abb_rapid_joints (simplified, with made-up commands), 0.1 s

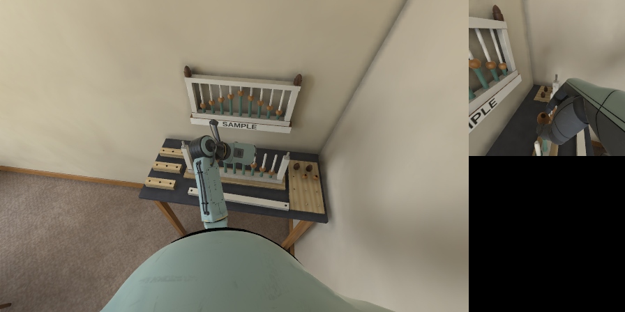R joints -3 14 111 -49 -102 103, 615 -141 1030, 54 -19 -82, -32 -95 1, 13, tips 20 33 149, 20 78 150, 9 53 82, -13 50 72. Torso joints 715. Base. Head -9 53. Camera 103 -12 1687, 60 -10 -79, -16 -99 0
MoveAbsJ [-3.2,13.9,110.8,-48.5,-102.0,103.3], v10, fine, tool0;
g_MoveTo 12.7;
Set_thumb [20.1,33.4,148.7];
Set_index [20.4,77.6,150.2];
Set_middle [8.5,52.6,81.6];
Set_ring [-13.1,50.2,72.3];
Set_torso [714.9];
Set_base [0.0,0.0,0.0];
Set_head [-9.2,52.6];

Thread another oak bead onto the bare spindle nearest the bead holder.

MoveAbsJ [-3.2,12.3,108.6,-48.0,-99.4,106.3], v150, fine, tool0;
g_MoveTo 0.0;
Set_thumb [20.3,37.5,147.8];
Set_index [20.8,73.5,149.2];
Set_middle [8.4,52.7,81.3];
Set_ring [-13.1,50.2,72.4];
Set_base [-0.1,0.0,0.0];
Set_head [-9.1,52.6];
